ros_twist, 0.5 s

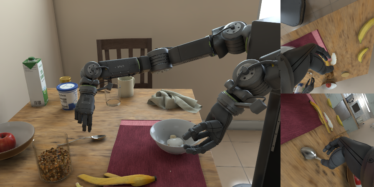R 593 -467 62, 13 -10 -99, 61 79 0, 23, tips 13 21 103, 22 56 107, 5 56 105, -8 35 54, -18 34 48. L 571 -25 203, 87 -43 -24, 26 0 96, 24, tips 12 -21 104, 19 -58 105, 5 -58 105, -8 -34 56, -18 -33 50. Camera 970 274 539, -60 -70 -40, -75 66 -2

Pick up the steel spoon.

right_twist: {linear: {x: 0.017, y: -0.010, z: -0.045}, angular: {x: 0.00, y: -0.01, z: 0.04}}
right_gripper: {position: 0.023}
right_thumb: {thumb_x: 0.000, thumb_y: 0.002, thumb_z: 0.002}
right_index: {index_x: -0.004, index_y: -0.001, index_z: -0.002}
right_middle: {middle_x: 0.000, middle_y: 0.000, middle_z: 0.000}
right_ring: {ring_x: 0.000, ring_y: -0.002, ring_z: 0.003}
right_little: {little_x: 0.002, little_y: -0.002, little_z: 0.004}
left_twist: {linear: {x: 0.000, y: 0.000, z: 0.000}, angular: {x: 0.00, y: 0.00, z: 0.00}}
left_gripper: {position: 0.024}
left_thumb: {thumb_x: 0.000, thumb_y: 0.000, thumb_z: 0.000}
left_index: {index_x: 0.000, index_y: 0.000, index_z: 0.000}
left_middle: {middle_x: 0.000, middle_y: 0.000, middle_z: 0.000}
left_ring: {ring_x: 0.000, ring_y: 0.000, ring_z: 0.000}
left_little: {little_x: 0.000, little_y: 0.000, little_z: 0.000}
